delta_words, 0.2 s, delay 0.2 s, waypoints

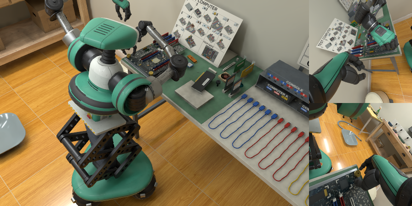R -161 1065 1378, 1 100 -1, -99 1 17, 19, tips 15 23 124, 15 71 125, 7 43 74, -10 41 66, -22 39 60. L -199 939 1565, 1 100 1, -94 0 34, 13, tips 15 -33 125, 24 -61 126, 7 -61 126, -10 -41 66, -21 -39 59. Base. Camera 1964, -1 74 67, 100 1 0

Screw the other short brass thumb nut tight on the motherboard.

R left 4 down 10 ccw 39 close 4t500503501i500497501m500500500r500500499l500500500 L left 1 ccw 1 open 1t500500500i500500500m500501500r500500500l500500500 B500500500
